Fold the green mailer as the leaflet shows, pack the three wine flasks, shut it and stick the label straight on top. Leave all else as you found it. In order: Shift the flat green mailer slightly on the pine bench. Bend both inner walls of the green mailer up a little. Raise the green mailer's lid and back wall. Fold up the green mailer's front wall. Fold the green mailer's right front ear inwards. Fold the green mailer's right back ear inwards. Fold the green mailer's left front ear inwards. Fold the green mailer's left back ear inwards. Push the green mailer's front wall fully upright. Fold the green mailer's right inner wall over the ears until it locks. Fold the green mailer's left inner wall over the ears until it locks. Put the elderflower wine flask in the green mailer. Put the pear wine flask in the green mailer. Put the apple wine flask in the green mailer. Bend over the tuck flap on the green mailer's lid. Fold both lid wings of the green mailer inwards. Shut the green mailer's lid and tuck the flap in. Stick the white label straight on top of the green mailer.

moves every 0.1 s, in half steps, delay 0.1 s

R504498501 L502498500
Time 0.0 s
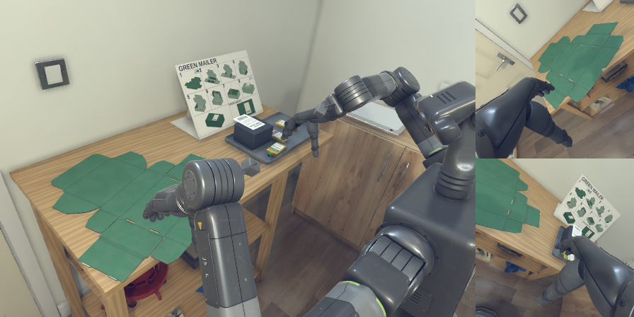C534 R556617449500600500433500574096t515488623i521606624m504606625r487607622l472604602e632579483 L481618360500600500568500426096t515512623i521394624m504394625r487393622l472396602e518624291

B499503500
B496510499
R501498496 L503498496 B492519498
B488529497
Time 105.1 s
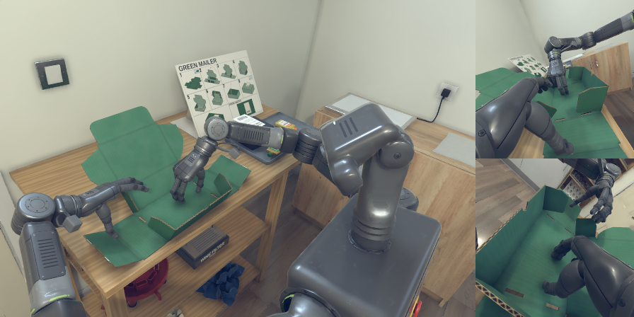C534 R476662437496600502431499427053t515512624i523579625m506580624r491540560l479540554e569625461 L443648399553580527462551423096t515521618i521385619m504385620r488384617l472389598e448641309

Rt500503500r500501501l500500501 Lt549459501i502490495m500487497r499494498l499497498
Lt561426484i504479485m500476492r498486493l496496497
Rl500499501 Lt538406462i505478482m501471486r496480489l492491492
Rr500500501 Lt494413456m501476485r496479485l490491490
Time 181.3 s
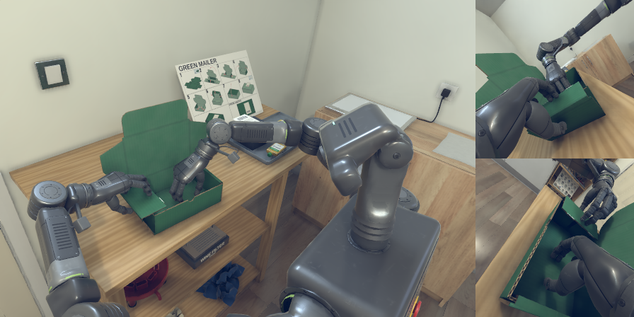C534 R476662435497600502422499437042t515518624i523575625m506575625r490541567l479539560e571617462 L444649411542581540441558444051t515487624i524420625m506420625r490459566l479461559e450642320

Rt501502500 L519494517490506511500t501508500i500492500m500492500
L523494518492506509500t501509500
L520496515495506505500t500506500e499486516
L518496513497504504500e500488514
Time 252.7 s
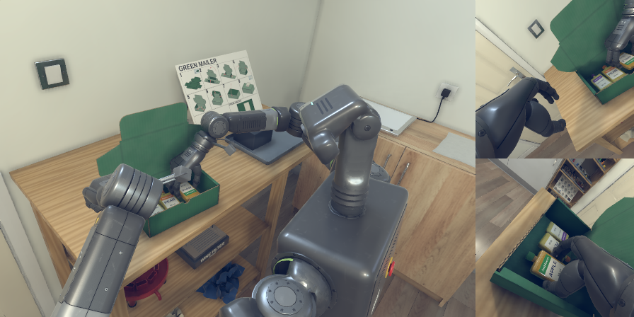C534 R473659438496600499425496434047t515513624i524574625m506575625r490543556l478541551e563614485 L446621371487598517561521424041t515481625i523425625m506425625r490460566l478461560e457617276

hold
R502498500500500500500
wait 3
Rt503524496i499489498m499490497
R504506499501500496500t501510499i499495499m500496499
R507516497501500492500t500499500i500501500m500501500
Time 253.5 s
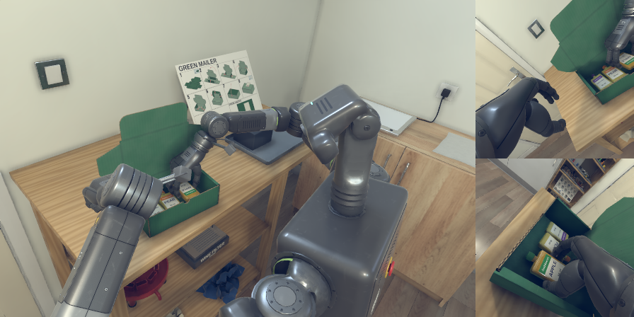C534 R473659438496600499425497434047t515513624i524575625m506575625r490543556l478541551e563615485 L446621371487598517561521424041t515481625i523425625m506425625r490460566l478461560e457616276

R508518499
R504508501t499499500i500502500m500502500
Rt500499500i500502500m500503500
Rt500496499i500504500m500505500
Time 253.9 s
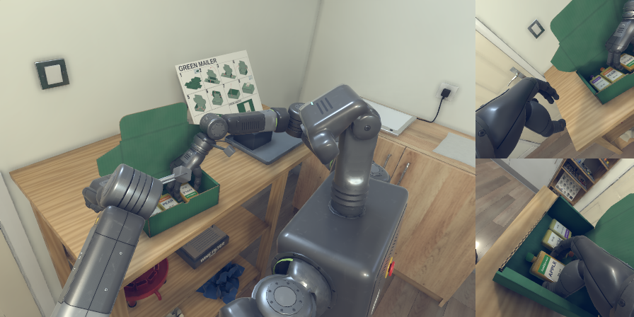C534 R474661438499600500425499434051t515510624i524577625m506576624r490543556l478541551e563615485 L446621371487598517561521424041t515481625i523425625m506425625r490460566l478461560e457616276

Rm500506501
Rt500496500m500506501
Rt500496500
Rm500504501
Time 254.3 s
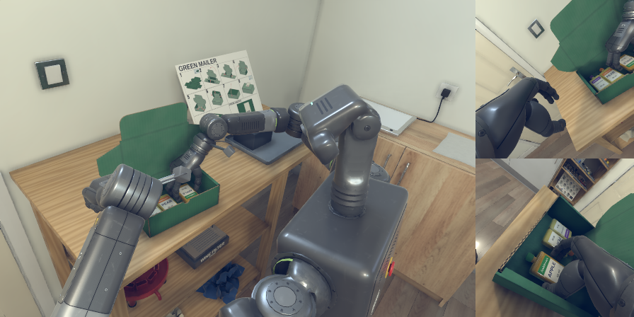C534 R474661438499600500425499434057t515508624i524580625m506580625r490543556l478541551e563615485 L446621371487598517561521424041t515481625i523425625m506425625r490460566l478461560e457617276

R504500501
R504494501t500498500
R504474501
R504454501
R504462501m500499500
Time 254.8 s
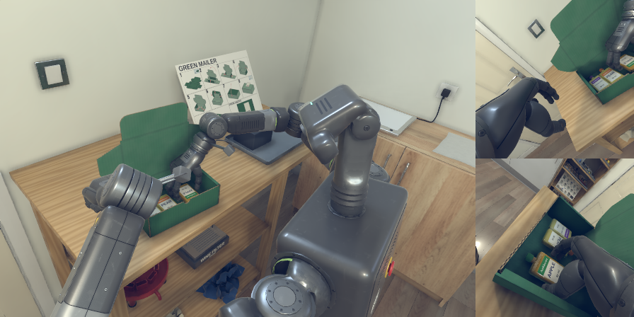C534 R474659438500600500425500434060t515506624i524580625m506583625r490543556l478541551e562614484 L446621371487598516561521424041t515481625i523425625m506425625r490460566l478461560e457617276

R502484500t500499499m500498499
R502496500
hold
Rt500499500
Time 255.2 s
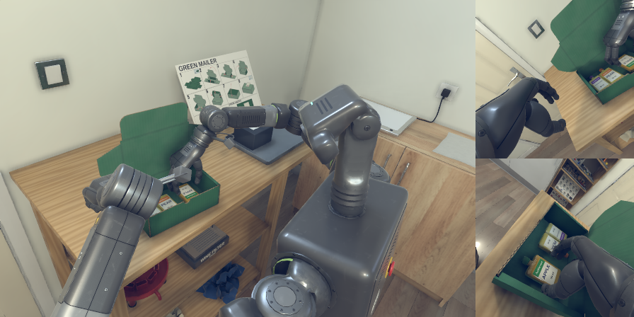C534 R474655438499600500424500434059t515507624i524580625m506581625r490543556l478541551e562612484 L446621371487598517561521424041t515481625i523425625m506425625r490460566l478461560e457616276

hold
R504498503
R506498503
hold
Rt499500500
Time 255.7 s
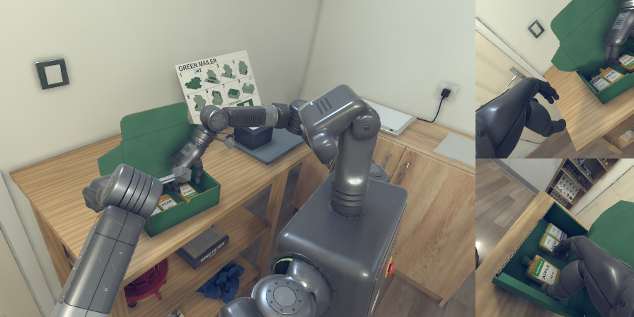C534 R474655438499600500425500434059t515507624i524580625m506581624r490543556l478541551e563612484 L446621371487598517561521424041t515481625i523425625m506425625r490460566l478461560e457616276

hold
Rt500501500
R504482501t500506501m500499501r500497510l501498509
R504444503t501508500i500497500m500498500r500497509l501498508e497470495
R509412508500504500500t501516499i499493499m500494499r500499505l500499504e507456497
R522404514500510500500t500501500i500501500m500501500r500500502l500500502e522456502
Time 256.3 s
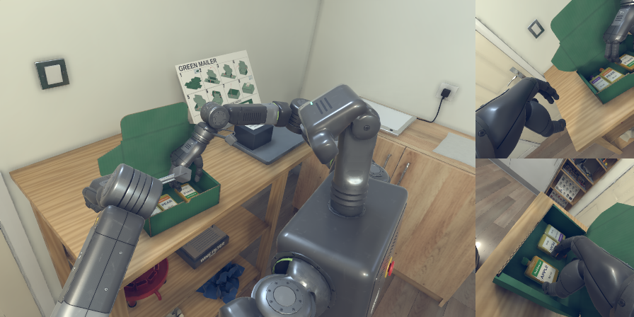C534 R474650438500600500424500434053t515512624i524579625m506580625r490540564l479539558e563610484 L446621371487598516561521424041t515481625i523425625m506425625r490460566l478461560e457616276

R539418524499522504500m500502501e547462510
R557438538499538508500e578468517
R571460548498548510500t500498500
R577470549498552510500
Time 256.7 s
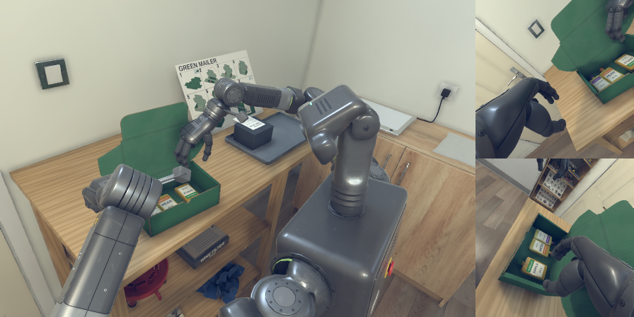C534 R482632443497600500414497448052t515514624i524580625m506580625r490540565l479539559e573601486 L446621371487598517561521424041t515481625i523425625m506425625r490460566l478461560e457616276

R577478547498552510500
R575478549498552510500
R575478549498552510500
R576476547498552510500
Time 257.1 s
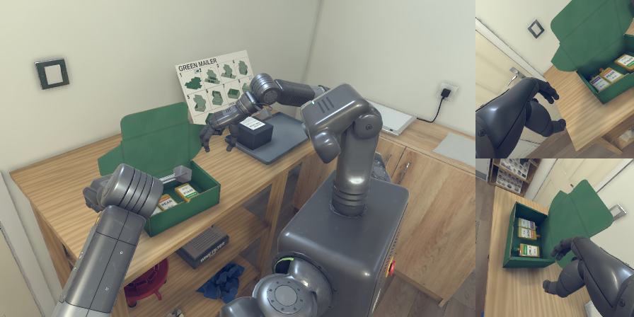C534 R498627454488599502402489485052t515514624i524580625m506580625r490540566l479539560e597601488 L447621371487598516561521424041t515481625i523425625m506425625r490460566l478461560e457616275

R576476547498554510500
R576476547498554510500
R565480539499544508500
R535488522499524504500
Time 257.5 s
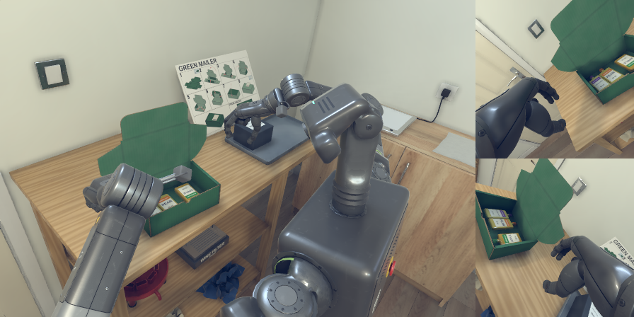C534 R514622465482598506405481525052t515514624i524580625m506580625r490540566l479539560e615604486 L447621371487598516561521424041t515481625i523425625m506425625r490460566l478461560e457616276

hold
hold
hold
hold
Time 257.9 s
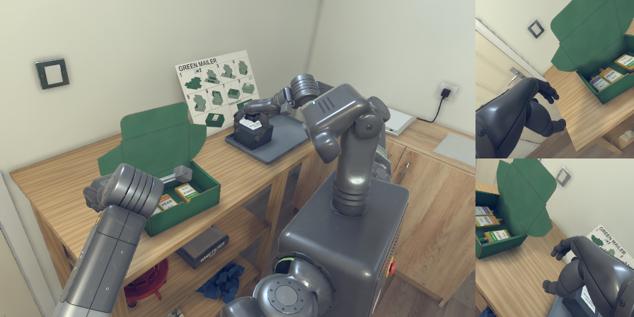C534 R518621468480598508409479535052t515514624i524580625m506580625r490540566l479539560e619605485 L447621371487598516561521424041t515481625i523425625m506425625r490460566l478461560e457616276

hold
R500498498
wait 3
B499502498
B495511490
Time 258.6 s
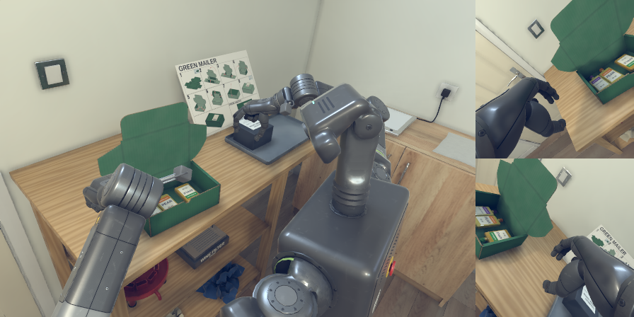C534 R518621468481598508409479535052t515514624i524580625m506580625r490540566l479539560e618605485 L447621371486598516561521424041t515481625i523425625m506425625r490460566l478461560e457616276

R501498496 B489524477
B483537465
B479547457
B478551454
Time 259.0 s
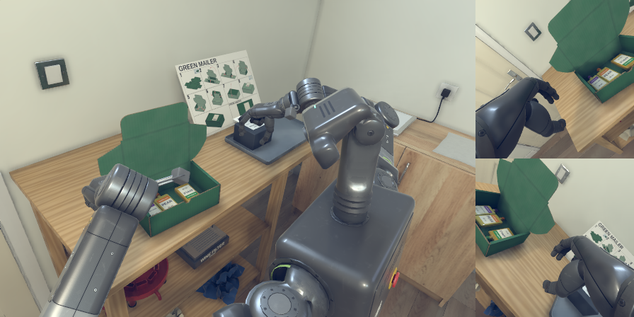C534 R524621461481598509411479541052t515514624i524580625m506580625r490540566l479539560e624605472 L446621370487598517556521420041t515481625i523425625m506425625r490460566l478461560e450616272

B478549455
B481543460
B485533469
B491519481
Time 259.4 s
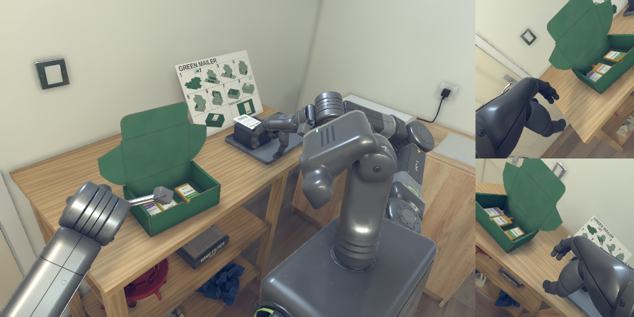C534 R532621442483598512417479552052t515514624i524580625m506580625r490540566l479539560e634605441 L443621362490598519545522413041t515481625i523425625m506425625r490460566l478461560e434616267

R503502507498500500500
hold
hold
hold
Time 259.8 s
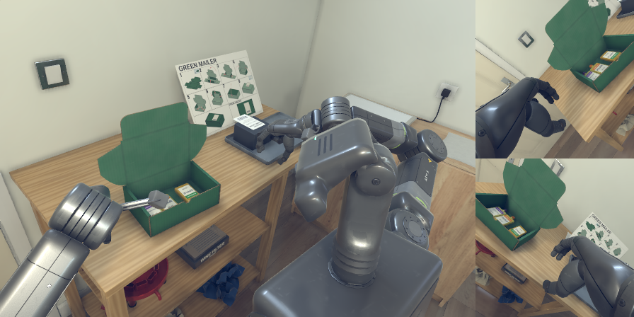C534 R535621439483598512419479555052t515514624i524580625m506580625r490540566l479539560e636605433 L443621362491598519542521412041t515481625i523425625m506425625r490460566l478461560e430616267

hold
hold
hold
hold
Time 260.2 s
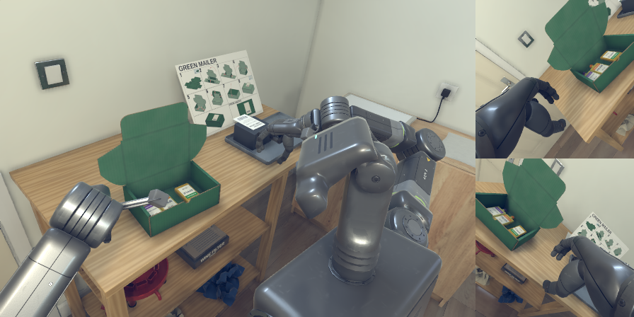C534 R534621439483598512419480555052t515514624i524580625m506580625r490540566l479539560e636605434 L442621362491598519542521412041t515481625i523425625m506425625r490460566l478461560e431616267

R464512484501498504500t500501500i500499500m500499500 L515470533507496505500t500501500i500499500m500499500
R428524466505496507500 L528442565515494508500
R411532459505494507500 L532430580519492509500
R413532462505494509500 L530432578519492509500
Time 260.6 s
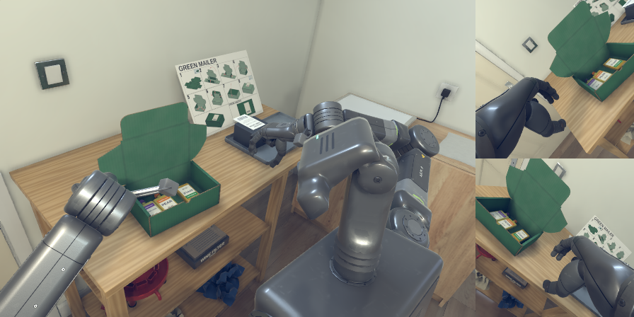C534 R526623436481597513419477554051t515514624i524580625m506580625r490540566l479539560e629603437 L446615369487596524543527414043t515482625i523424625m506424626r490460566l478461560e428614277

R415530460505494509500e417484525 L532430576518492511500
R418528458505494509500 L533432574516492511500
R421532461505494509500 L528436575516492511500
R430538468505496509500 L522448578515492508500
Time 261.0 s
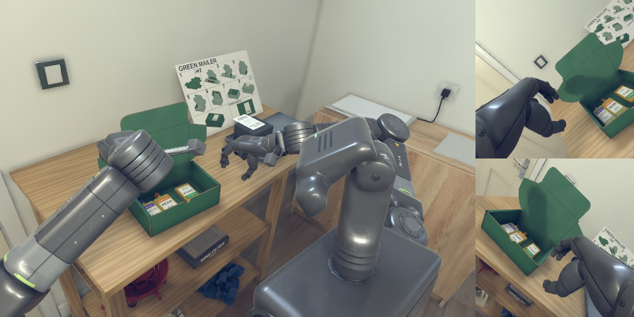C534 R507630428475596515418470549050t515514624i524579625m506579625r490540566l479539560e611600443 L452600387479591535546541421043t515482625i523424625m506424626r490460566l478461560e428606299

R448542483 L511460581513494506500e519474570
R466542495 L501470581511494506500e520480562
R486526500 L494482576509496506500e520488554
R498506498502498502500 L490488573507496505500
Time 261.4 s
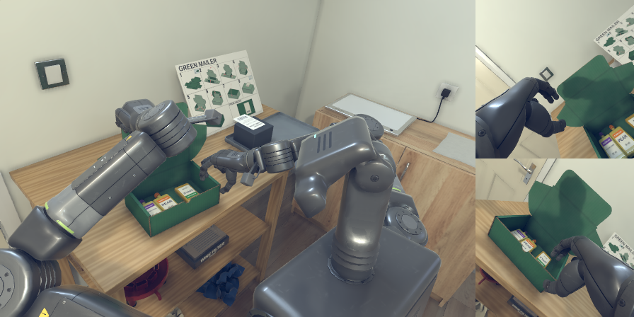C534 R494640424471594517418467547050t515514624i524579625m506579625r490540566l479539560e597604445 L454591405472586542548550428043t515482625i523424625m506424626r490460566l478461560e432600316

L486492573507496505500
L486492575507496505500
L484496574506496503500
L485496568506496503500
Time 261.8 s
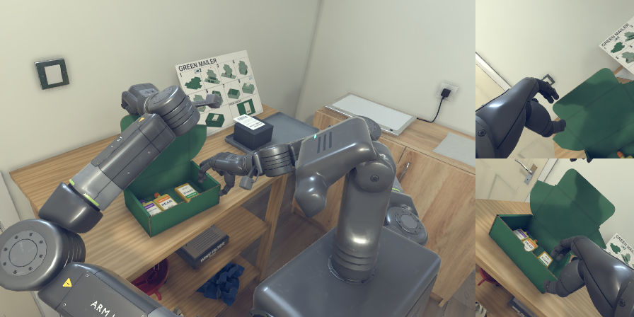C534 R494641424470594517418466546050t515514624i524579625m506579625r490540566l479539560e597605445 L451589422468584545548555432043t515482625i523424625m506424626r490460566l478461560e437599327

L491496541
hold
L499498496
L499498496
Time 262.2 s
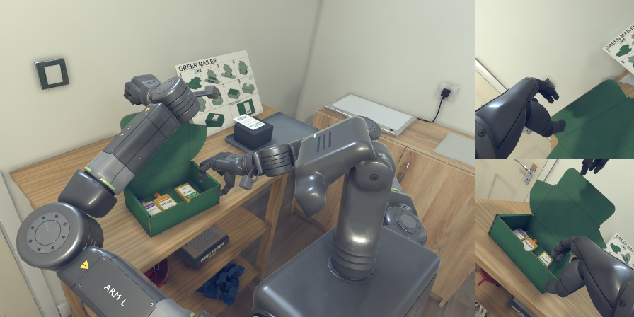C534 R494641424470594517418466546050t515514624i524579625m506579625r490540566l479539560e597605446 L449589432466582546549557434043t515482625i523424625m506424626r490460566l478461560e440599333

R498500500 L498500500
R494512501 L493512505
R491526503 L489524508
R489532502e488512502 L486528510e496514497
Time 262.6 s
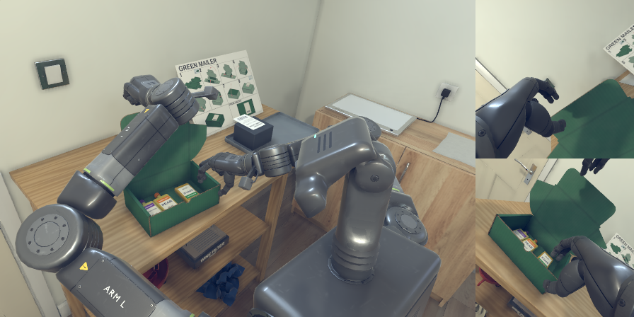C534 R493642424470594517418466546050t515514624i524579625m506579625r490540566l479539560e596606446 L448590433466582546549557434043t515482625i523424625m506424626r490460566l478461560e440600333

R489528502500502500500 L488524512502500500500e496510497
R492524501 L490522511
R494522501 L493518507
R498512502 L495510503
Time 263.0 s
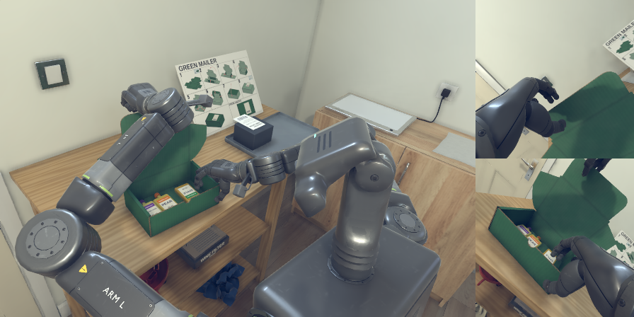C534 R491649425470594517418466547050t515514624i524579625m506579625r490540566l479539560e594608446 L445596436466582546549558434043t515482625i523424625m506424626r490460566l478461560e439603333

hold
hold
hold
hold
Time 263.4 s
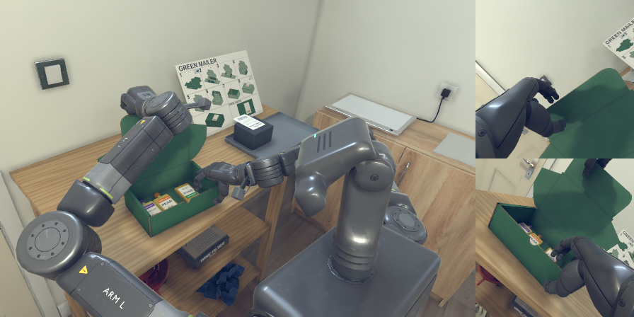C534 R491651426470594517419466547050t515514624i524579625m506579625r490540566l479539560e594610446 L445597436466582546549558434043t515482625i523424625m506424626r490460566l478461560e439604333

hold
R498498498500498500500t500505500i500495500m500495500 L502498498t500494500i500504500m500505500
L504496499
Ri500495500m500495500 Li500504500m500505500
Rt500504500i500495500m500495500 Lt500495500i500504500m500506500
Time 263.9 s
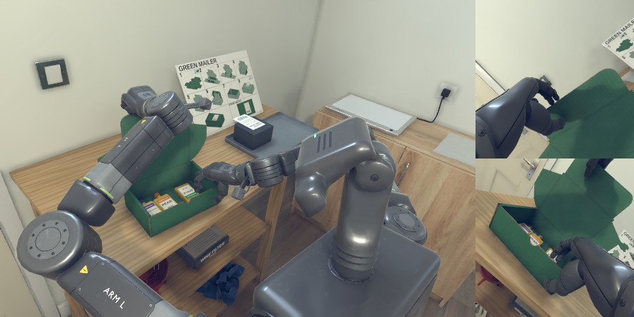C534 R491651426470594517418466546042t515518624i524575625m506575625r490540566l479539560e594610446 L445597436466582546549558434034t515477625i523427625m506428626r490460566l478461560e439604333

Ri500495500m500495500 L500498498t500496500i500504500m500505500
Rt500503500i500495500m500495500 Lt500496500i500504500m500506500
Rt500504500i500495500m500495500 Lt500495500i500504500m500506500
Rt500504500i500495500m500495500 Lt500495500i500504501m500506500
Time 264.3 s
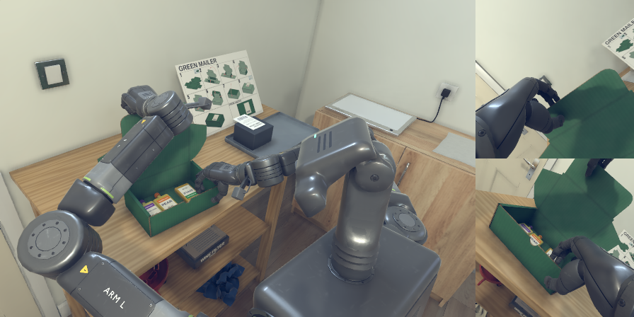C534 R491651426470594517418466546033t515522624i524569625m506569625r490540566l479539560e594610446 L445597437466582546549558434024t515473625i523432625m506435626r490460566l478461560e439604333

Rt500504500i500495500m500495500 Lt500495500i500504501m500506500
Rt500504500i500495500m500495500 Lt500495500i500505500m500506500
Rt500504500i500495500m500495500 Lt500495500i500507500m500506500
Rt500504500i500495500m500495500 Lt500495500i500507500m500506500
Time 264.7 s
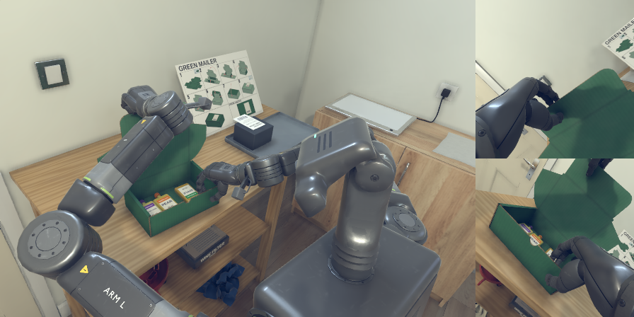C534 R491651426470594517418466546021t515527624i524563625m506563626r490540566l479539560e594610446 L445597437466582546549558434012t515467625i523437626m506443626r490460566l478461560e439604333

Rt500504500i500495500m500495500 L503498496t500494500i500507500m500506500
Rt500504500i500495500m500494500 L503498494t500499499i500507499
Rt500504500i500495500m500494500 L503498494t500493498i500504498m500503498l501500499
Rt500505500i500495500m500494500 L505498493t501483494i498508497m499506496r500499498l501499498
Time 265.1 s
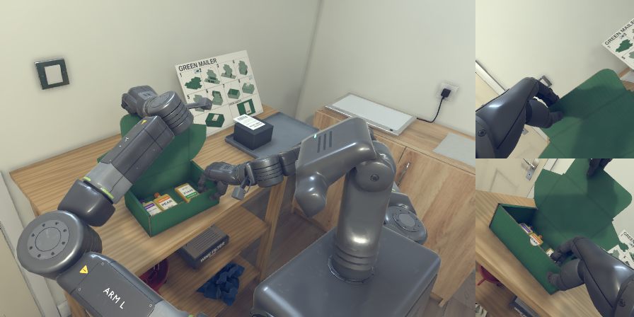C534 R491651426470594517418466546010t515531624i524557626m506556626r490540566l479539560e594610446 L446597436466582547549558434004t515466625i524444626m506448626r490460566l478461560e439604333

Rt500505500i500495500m500495500 L505500493t503474489i498510495m499509493r500500497l501500497
Rt500501500m500499500 L506498491502500502500t503473488i498511495m499511493r500500497l501500497
Rt500509497i498495498m500496497r500500499l500500499 Li498511496m499512494r500500497l501500497
Rt501519493i497490495m499493495r500500497l500500497 Lm499512493r500500497
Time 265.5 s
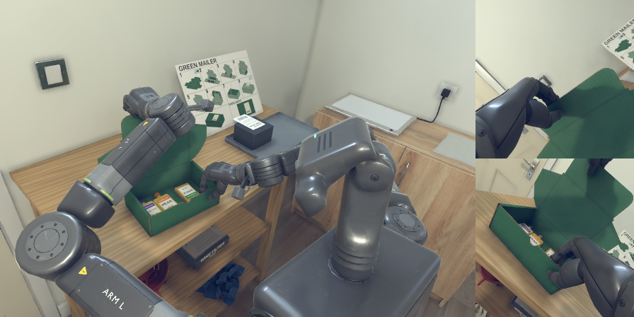C534 R491651426470594517418466546004t516533625i525554626m506551626r490540566l479539560e594610446 L447598435466581547548558434000t515461624i524446624m506448625r490460563l479461557e439604333

Rt502525490i496487494m499490494 Lt503476490r500500497l500500498
Ri497487494r500500497l501500497 Lm501512493r500500497l500500498
Ri497486494m499491496r500500497l501501498
Rl501501498 Lt503475489r500499497l500499498
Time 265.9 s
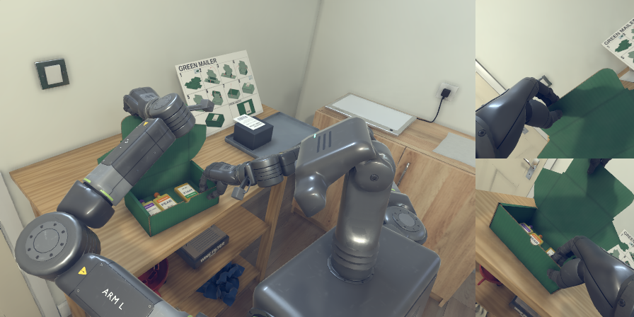C534 R491651426470594517418466546000t516537624i523553625m506548623r491540562l479539556e594610446 L446598435466581547548558434000t515462624i524446625m506449625r490460559l479461554e439604333

Rr500500497l500500498
R501494496l500500498
Rr500501497l500500498 L500496498r499499499l500499499
hold
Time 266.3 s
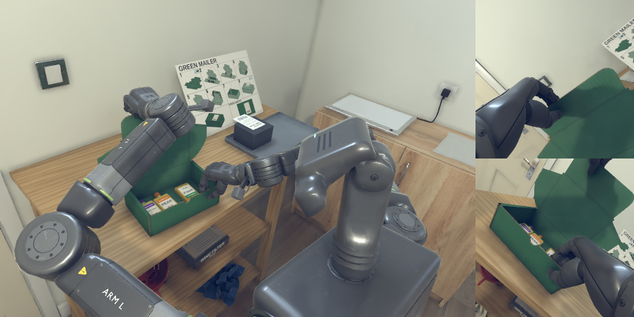C534 R491651425470594517418466546000t516537624i524553626m503547624r491540559l479540553e594610446 L446598435465581547548558434000t516462624i524446625m508449625r490459557l479460552e439604333

Ri496485494r499501498l500501498 L501496496
Lr500498499l500499499
L501498494506500503500
Rt501522490m502492495r500502499l500501499 L506500491511498508500
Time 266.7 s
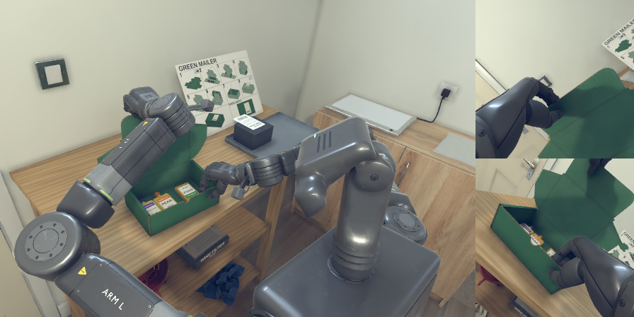C534 R491651425470594517418466546000t515537624i522553626m503547624r490541557l479541551e594609446 L446597435465581547548558435000t516462624i524447625m508449625r490458556l478458551e439604333

L508506489514498512500
L510508487516500513500
L510512485518500513500
Rt500522491i498485493 L511518484518500515500
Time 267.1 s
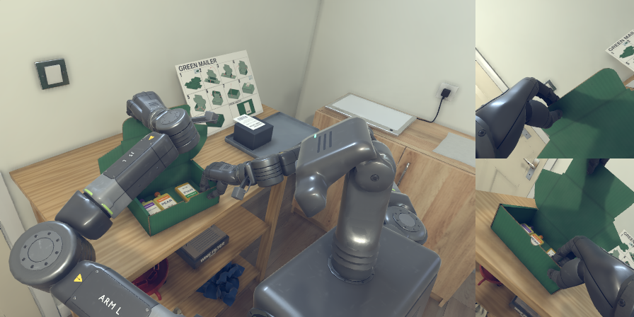C534 R491651425470594517418466546000t515537623i522553626m503547624r490543556l478542551e594610446 L448598433459572555543569442000t516462624i524446625m508448625r490457556l478458551e437607330

L513526484518500515500
L510532485518500513500
L504538488516500513500e490534484
L501544492514500512500t502479491i497512495m497515492
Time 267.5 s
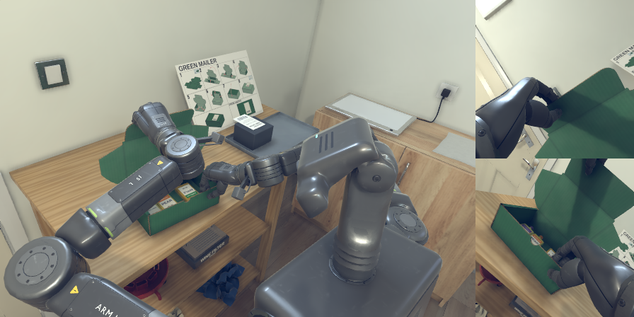C534 R491650425470594517418466546000t515537623i522553626m503547624r490543556l478542551e594610446 L451600430452559565535581453000t516458623i524445625m508446626r490457556l478458551e435613328

L501548494515498510500
L498550498515498510500t501483492i497514494m497518490
Rt499522491 L496540499511500510500
L496524499t502481491i497511495m498517491
